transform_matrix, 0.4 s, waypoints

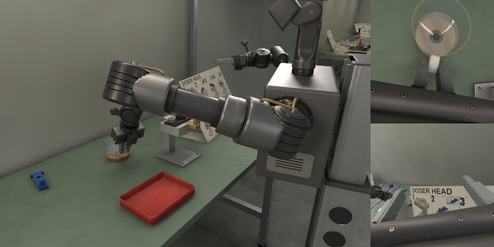R 430 -398 329, 91 41 -7, 40 -90 -17, 110. L 636 103 62, 39 -22 -90, -49 -87 0, 15. Camera 40 915 570, 36 -85 -38, -92 -39 0
right matrix: 0.132 0.397 0.908 0.430 -0.125 -0.902 0.413 -0.398 0.983 -0.168 -0.070 0.329; gripper: 0.110
left matrix: 0.780 -0.492 0.388 0.636 -0.441 -0.871 -0.218 0.103 0.445 -0.001 -0.896 0.062; gripper: 0.015

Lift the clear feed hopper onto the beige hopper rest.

right matrix: 0.132 0.395 0.909 0.430 -0.125 -0.903 0.411 -0.398 0.983 -0.168 -0.070 0.329
left matrix: 0.783 -0.492 0.381 0.636 -0.443 -0.871 -0.213 0.103 0.437 -0.002 -0.900 0.061; gripper: 0.042
